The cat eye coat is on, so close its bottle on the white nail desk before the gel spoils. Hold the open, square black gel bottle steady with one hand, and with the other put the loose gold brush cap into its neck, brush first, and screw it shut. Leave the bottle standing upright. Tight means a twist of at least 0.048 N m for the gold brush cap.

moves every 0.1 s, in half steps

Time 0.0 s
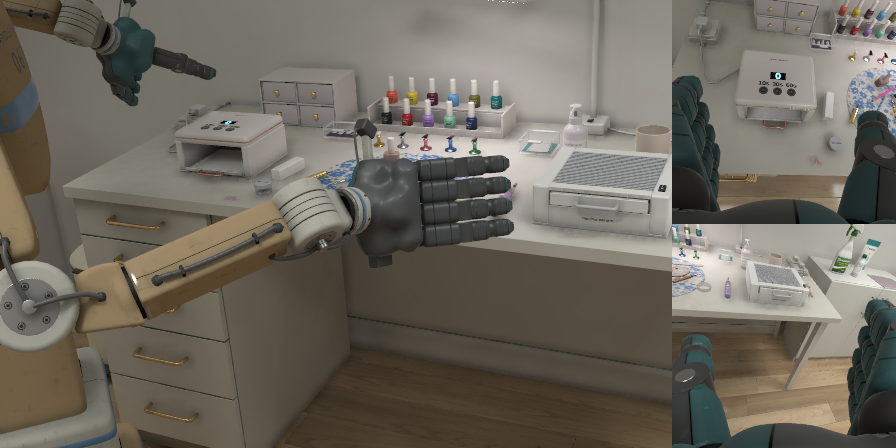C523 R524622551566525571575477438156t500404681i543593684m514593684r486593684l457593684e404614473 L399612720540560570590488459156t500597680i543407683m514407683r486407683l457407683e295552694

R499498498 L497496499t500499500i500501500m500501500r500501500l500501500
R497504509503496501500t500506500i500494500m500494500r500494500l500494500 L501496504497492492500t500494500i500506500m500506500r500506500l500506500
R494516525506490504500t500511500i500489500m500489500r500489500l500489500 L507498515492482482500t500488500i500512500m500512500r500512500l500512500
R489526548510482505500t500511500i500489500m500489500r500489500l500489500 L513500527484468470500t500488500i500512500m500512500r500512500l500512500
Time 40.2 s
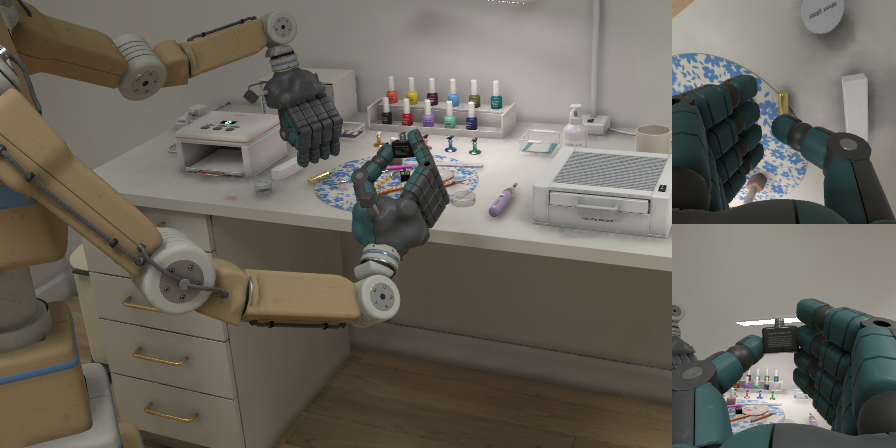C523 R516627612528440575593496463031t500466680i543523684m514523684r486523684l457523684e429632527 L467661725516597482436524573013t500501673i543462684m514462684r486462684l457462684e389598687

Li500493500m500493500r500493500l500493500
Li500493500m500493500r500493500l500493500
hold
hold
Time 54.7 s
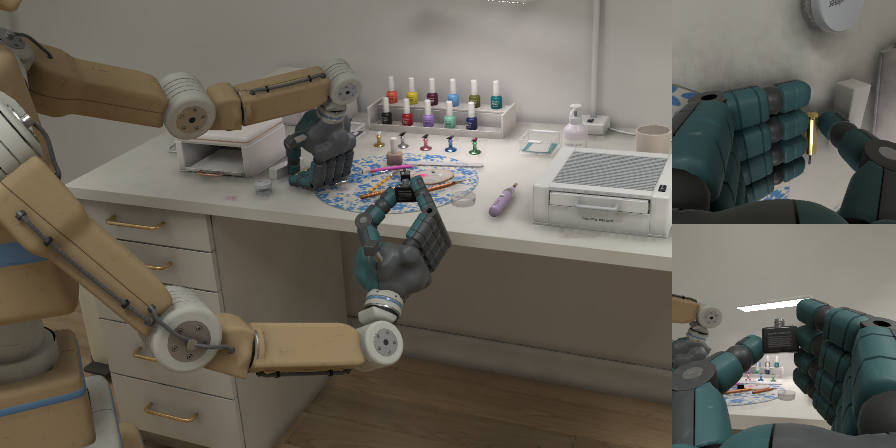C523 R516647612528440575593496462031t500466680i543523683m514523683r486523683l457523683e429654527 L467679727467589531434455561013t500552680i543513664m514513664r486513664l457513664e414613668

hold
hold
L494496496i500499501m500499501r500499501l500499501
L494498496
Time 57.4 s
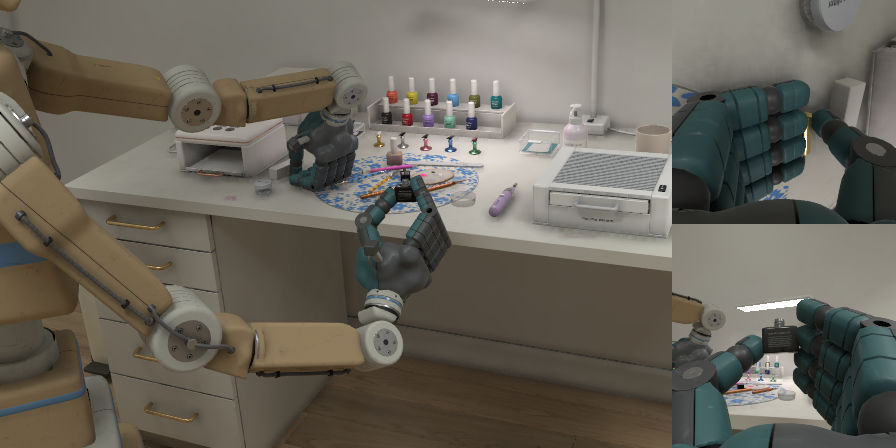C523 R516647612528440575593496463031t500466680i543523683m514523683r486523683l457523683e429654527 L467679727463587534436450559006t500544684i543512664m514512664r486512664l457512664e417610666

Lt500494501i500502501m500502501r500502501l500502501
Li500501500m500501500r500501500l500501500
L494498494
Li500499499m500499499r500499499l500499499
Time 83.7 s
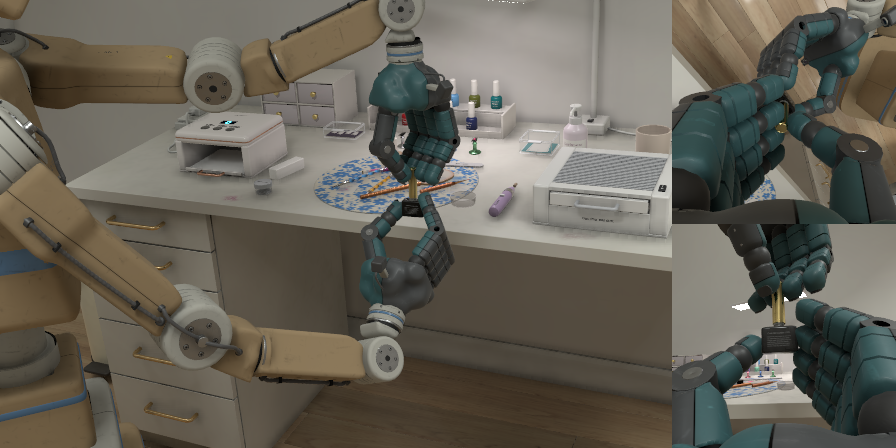C523 R518654612532439573593504463031t500466680i543522683m514522683r486522683l457522683e432654529 L518635615499600492411496455001t500517679i543490683m514490683r486490683l457490683e437589624

L494496500500598494500t500491497r500504499
L492496501500600494500
L491496499497600492500
L491496499497598492500
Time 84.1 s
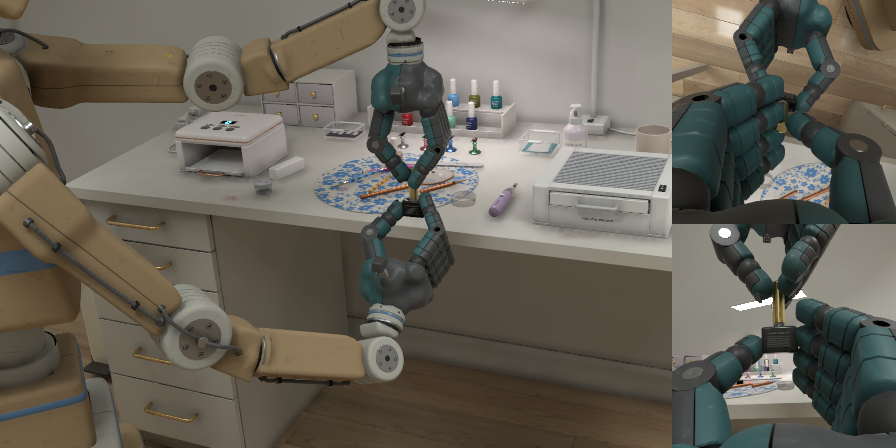C523 R518654612532439573593504463031t500466680i543522683m514522683r486522683l457522683e432654529 L518635615499600493402500519001t500517680i543490683m514489683r486489683l457490683e438589624

L492496501499598492500
L491496499499598492500
L491496499499598492500
L491496499499600492500
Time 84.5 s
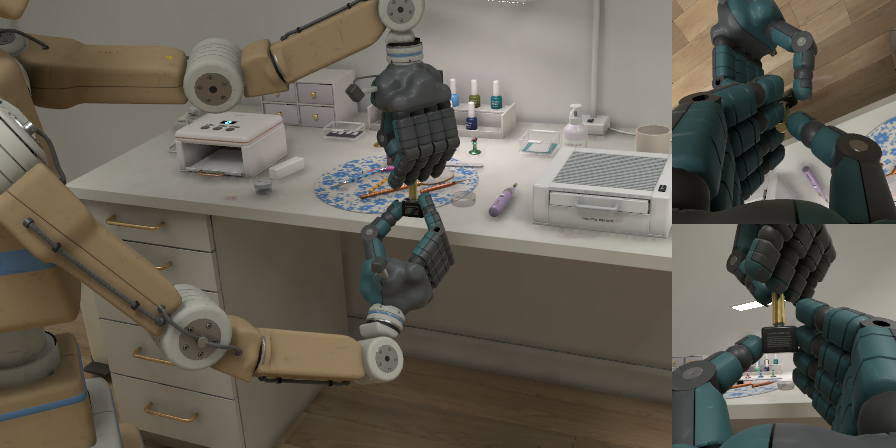C523 R518654612532439573593505463031t500466680i543522683m514522683r486522683l457522683e431654529 L518635615499600492450506586001t500517680i543490683m514489683r486489683l457490683e437590624

L491496499500600494500
L491496499500598494500
L491496499499598492500
L492496501499598492500
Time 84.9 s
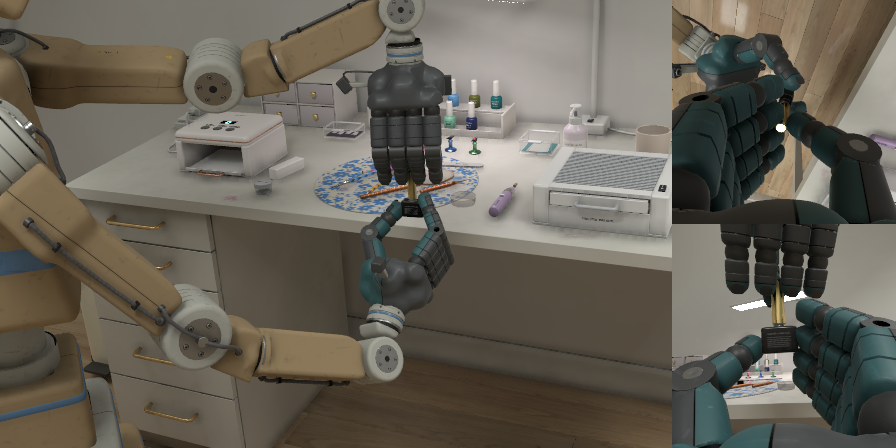C523 R518654612532439573593504463031t500466680i543522683m514522683r486522683l457522683e432654529 L518635615499600492515508599001t500516680i543489683m514489683r486489683l457490683e437590624

L492496501499598492500
L492496501499600492500
L492498501500600494500
L492498501500594494500
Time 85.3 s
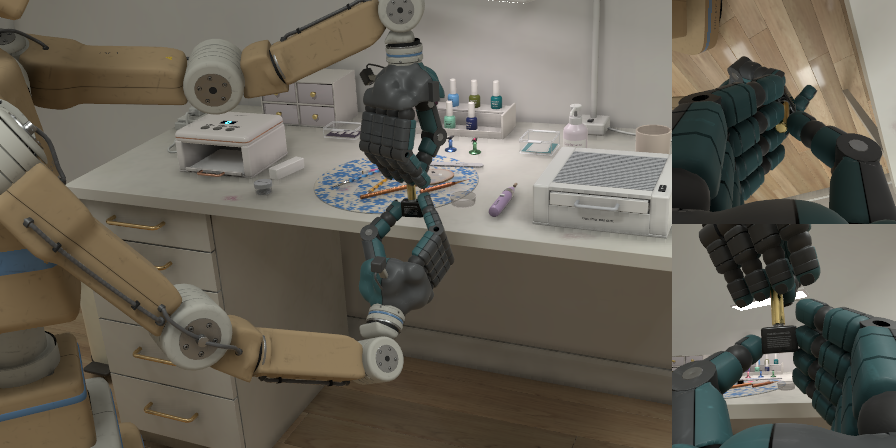C523 R518654612532439573593504463031t500466680i543522683m514522683r486522683l457522683e432654529 L518635615499600492585505553001t500516680i543489683m514489683r486489683l457490683e437589624

L490496501500576494500
L490496501499556496500
L492496503499530498500
Rm500492497
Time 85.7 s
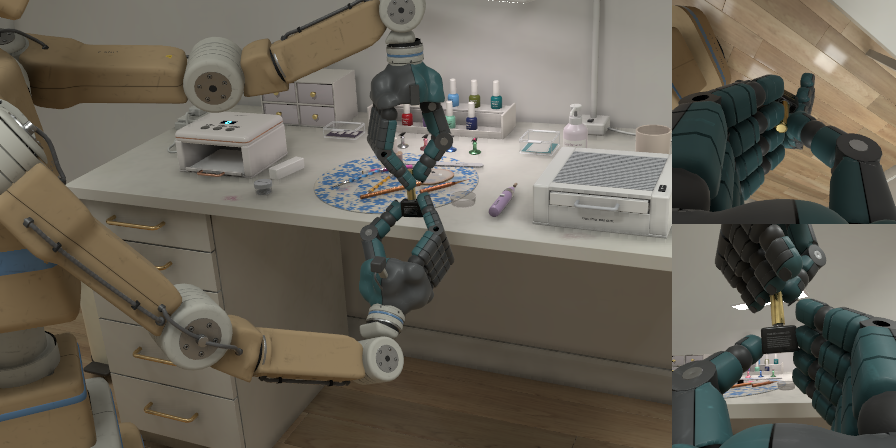C523 R518654612532439573593503463031t500466680i543522683m514522683r486522683l457522683e432654529 L518635615498600492599503513001t500517680i543490683m514489683r486489683l457490683e438589624

L490496501
hold
hold
Lt500493498i500502499r500503499l500502499
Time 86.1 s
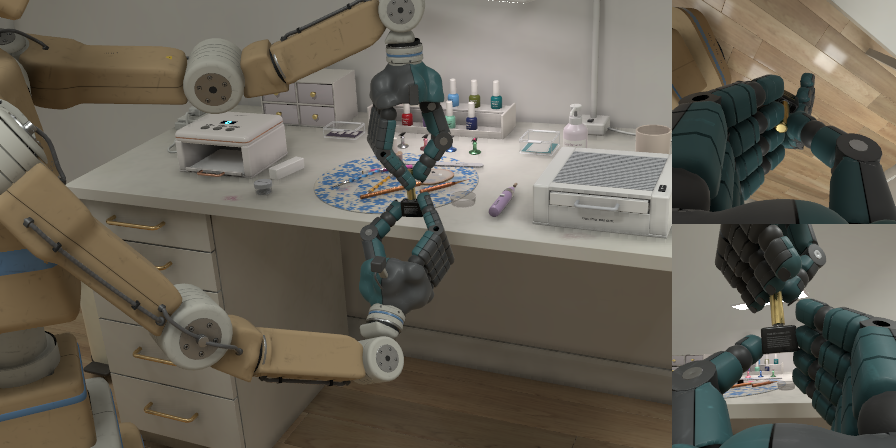C523 R518654612532439573593503463031t500466680i543522683m514522683r486522683l457522683e432654529 L517635615499600492599502512001t500517680i543490683m514489683r486489683l457490683e437590624

Lt500498500i500501500m500501500r500501500l500501500
Lt500501500i500499500m500499500r500499500l500499500
Lt500501500i500498500m500498500r500498500l500498500
Lt500502500i500498500m500498500r500498500l500498500
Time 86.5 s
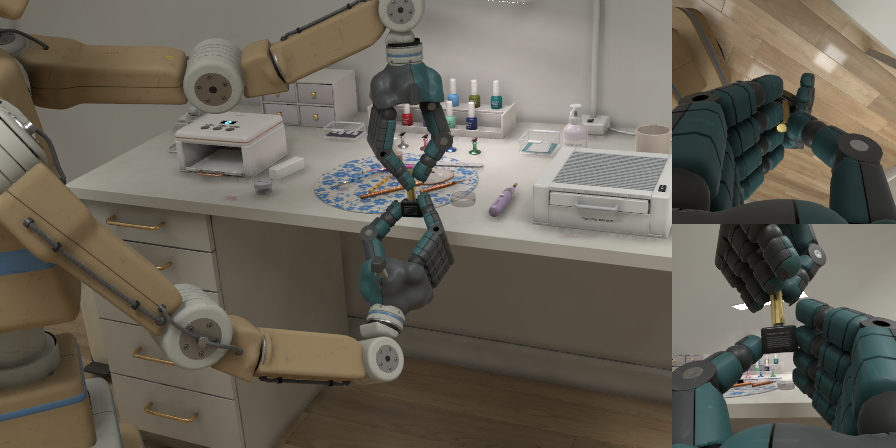C523 R518654612532439573593503463031t500466680i543522683m514522683r486522683l457522683e432654529 L517635615499600492599502512004t500518680i543489683m514489683r486489683l457489683e437590624

Lt500502500i500497500m500497500r500497500l500497500
Lt500505499i500493500m500493500r500492500l500493500
Lt500506499i500493500m500493500r500492500l500493500
Lt500506499i500494500m500494500l500494500
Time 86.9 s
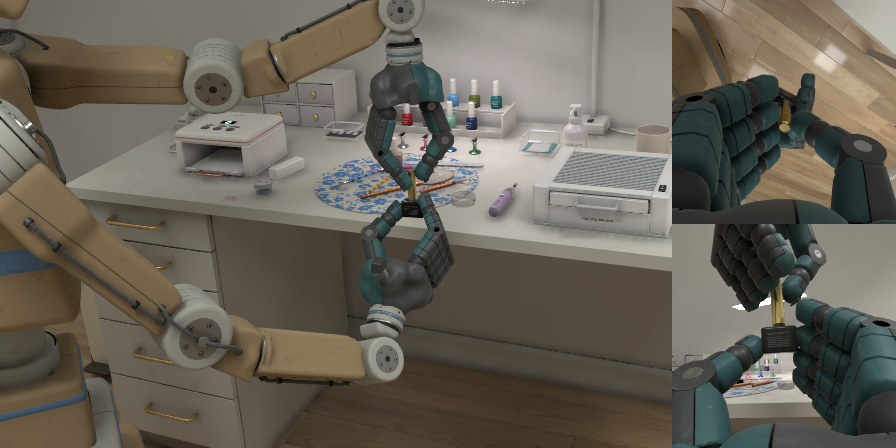C523 R518654612532439573593504463031t500466680i543522683m514522683r486522683l457522683e432654529 L517635615498600492599503512014t500522680i543483683m514483683r486483683l457483683e437590624

Lt500506500
L494498500500496500500t500502500
L494498500500476500500t500499500
L492496501501450502500
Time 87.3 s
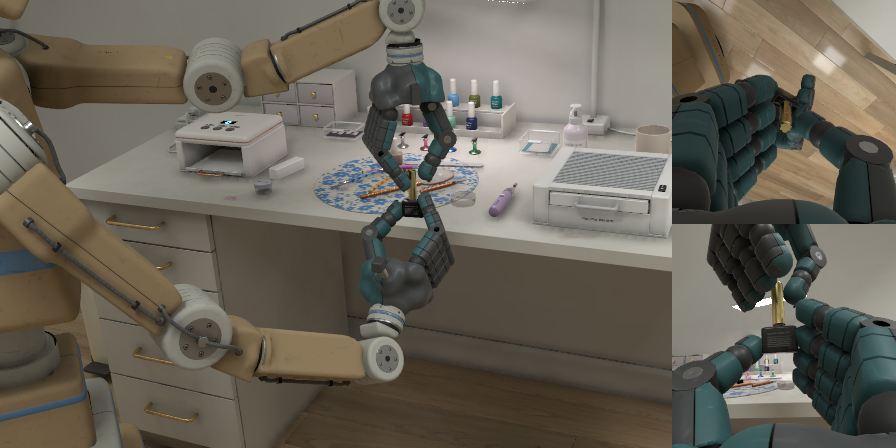C523 R518654612532439573593504463031t500466680i543522683m514522683r486522683l457522683e432654529 L518635615499600492598503520021t500526680i543480683m514480683r486480683l457480683e437590624

L492496501500424506500
L493496498500408506500
L492496501500402506500t500499501
L492498501501400508500
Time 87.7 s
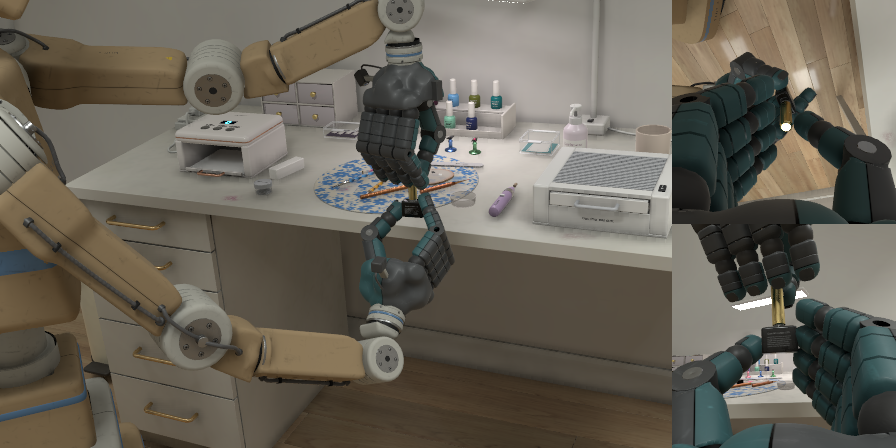C523 R518654612532439573593504463031t500466680i543522683m514522683r486522683l457522683e432654529 L517635615499600492565507576019t500525680i543480683m514480683r486480683l457480683e437590624

L494498500501400508500
L493496498500400506500
L492496501500400506500
L492496503501402508500
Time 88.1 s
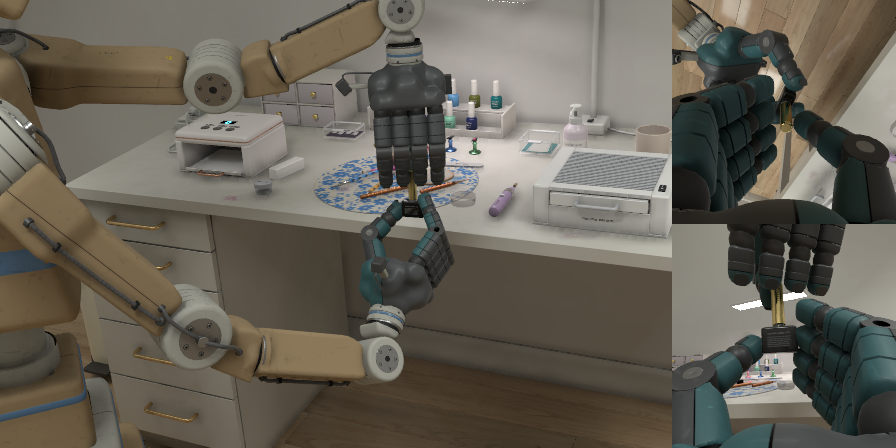C523 R518654612532439573593504463031t500466680i543522683m514522683r486522683l457522683e432654529 L518635615499600492493508599019t500524681i543480683m514480683r486480683l457480683e437590624

L492498503501402508500
L492496501500400506500
L492498501500400506500
L492496501501402508500
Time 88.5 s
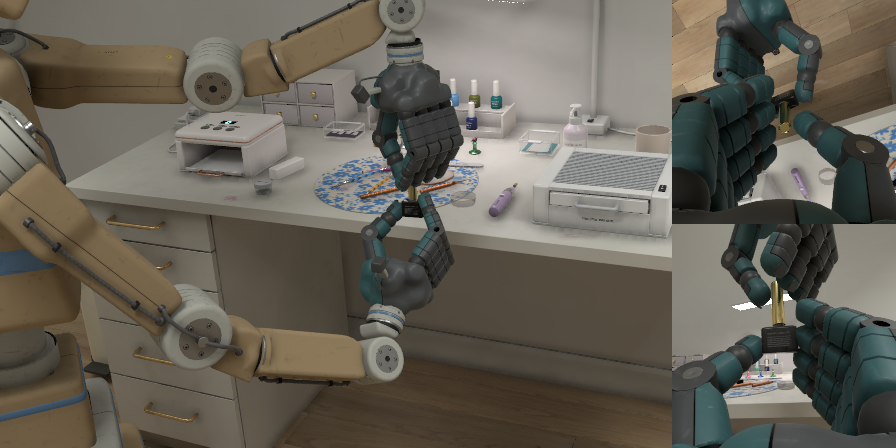C523 R518654612532439573593504463031t500466680i543522683m514522683r486522683l457522683e432654529 L518635615499600492425504567019t500524681i543480683m514480683r486480683l457480683e437589624

L492496501501402508500
L492496501502400506500
L492498501502400506500
L492498501500400506500
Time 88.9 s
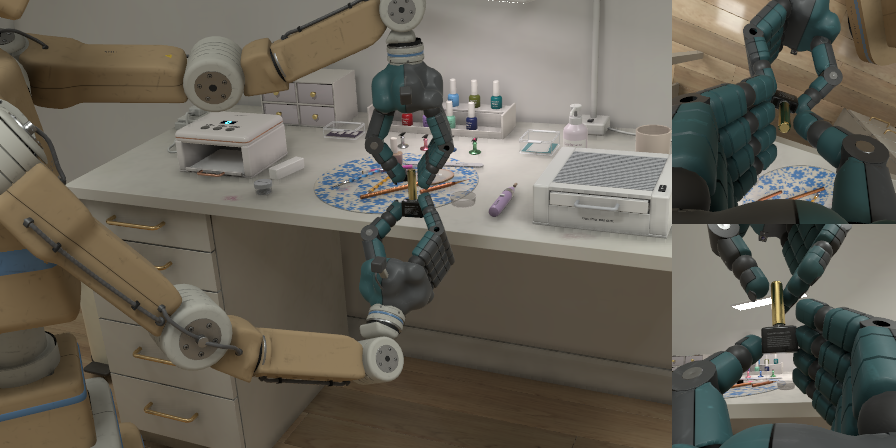C523 R518654612532439573593504463031t500466680i543522683m514522683r486522683l457522683e432654529 L518635615499600493400498496019t500524681i543480683m514480683r486480683l457480683e438589624

L490498501500400506500
L491498503500402506500
L492496501500402506500
L492496501500400506500
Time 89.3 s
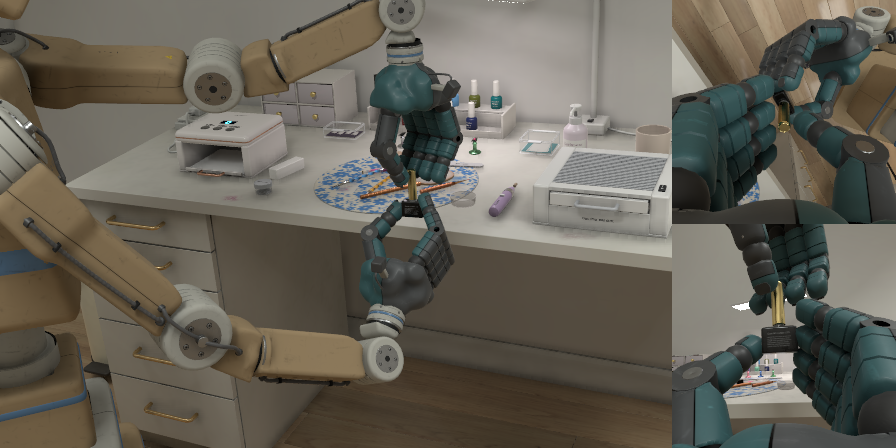C523 R518654612532439573593504463031t500466680i543522683m514522683r486522683l457522683e432654529 L518635615499600492431494428019t500524681i543480683m514480683r486480683l457480683e437589624

L492496501501400508500
L492498501501400508500
L492496501500400506500
L490498501500402506500
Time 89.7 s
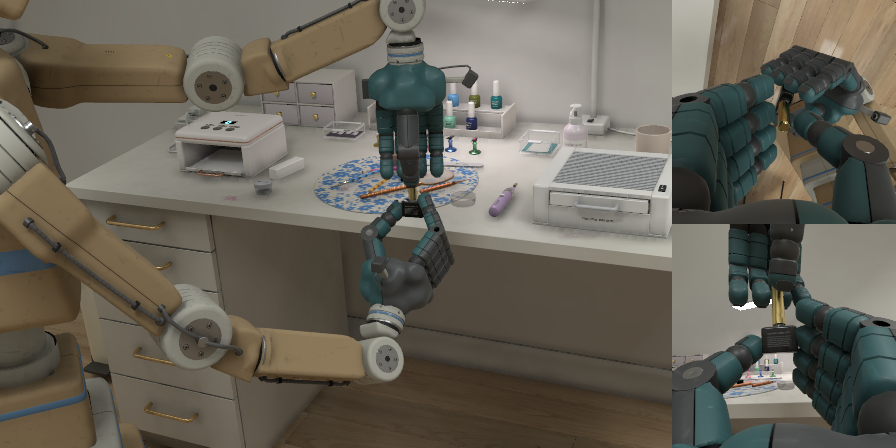C523 R518654612532439573593504463031t500466680i543522683m514522683r486522683l457522683e432654529 L518635615499600492501492400019t500524681i543480683m514480683r486480683l457480683e438589624

L490496501500402506500
L491496499500400506500
L491498499501400508500
L492498501501404508500
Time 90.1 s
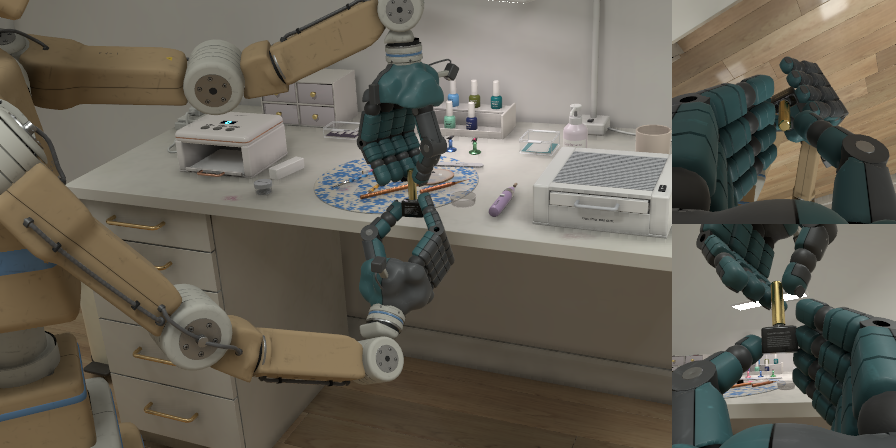C523 R518654612532439573593504463031t500466680i543522683m514522683r486522683l457522683e432654529 L517635615499600492570495429019t500524681i543480683m514480683r486480683l457480683e437590624

Rt500517495m500493498 L492496501502422506500
L492498501501444504500
L491498499501472502500
L492498501500492500500
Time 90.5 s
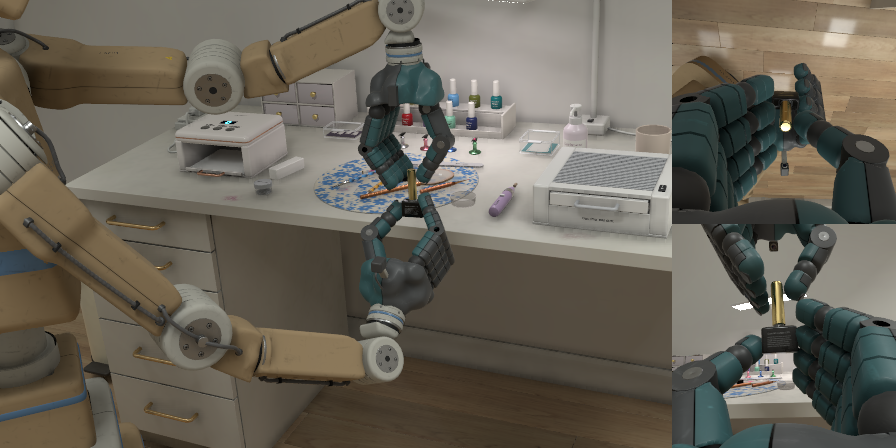C523 R518654612532439573593504463031t500466680i543522683m514522683r486522683l457522683e432654529 L517635615499600492594499466019t500524681i543480683m514480683r486480683l457480683e437590624

hold
hold
hold
hold
